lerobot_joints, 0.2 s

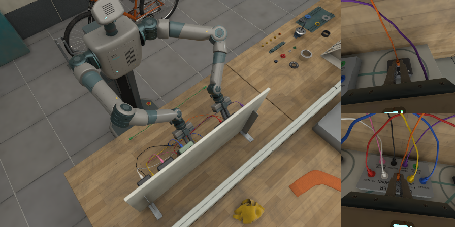R joints 95 2 -127 88 -137 60 -66, 760 41 970, 71 1 -70, 0 100 0, 12. L joints 86 52 -117 98 -153 40 -94, 760 361 939, 71 -1 -70, 0 100 -1, 12. Torso joints 819. Base. Camera 1092 -350 2341, -39 28 -88, 61 79 -3
{"right_j1.pos": 95.3, "right_j2.pos": 1.9, "right_j3.pos": -127.4, "right_j4.pos": 88.0, "right_j5.pos": -136.8, "right_j6.pos": 59.5, "right_j7.pos": -66.3, "right_grip.pos": 9, "left_j1.pos": 85.6, "left_j2.pos": 51.9, "left_j3.pos": -117.2, "left_j4.pos": 98.0, "left_j5.pos": -153.1, "left_j6.pos": 40.4, "left_j7.pos": -93.5, "left_grip.pos": 9, "t1.pos": 818.8, "forward.pos": 0.0, "left.pos": 0.0, "turn_left.pos": 0.0}

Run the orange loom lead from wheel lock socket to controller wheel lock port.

{"right_j1.pos": 95.4, "right_j2.pos": 1.9, "right_j3.pos": -127.3, "right_j4.pos": 88.1, "right_j5.pos": -136.7, "right_j6.pos": 59.6, "right_j7.pos": -66.4, "right_grip.pos": 20, "left_j1.pos": 85.5, "left_j2.pos": 52.2, "left_j3.pos": -117.2, "left_j4.pos": 98.6, "left_j5.pos": -153.4, "left_j6.pos": 40.6, "left_j7.pos": -93.3, "left_grip.pos": 20, "t1.pos": 818.9, "forward.pos": 0.0, "left.pos": 0.0, "turn_left.pos": 0.0}
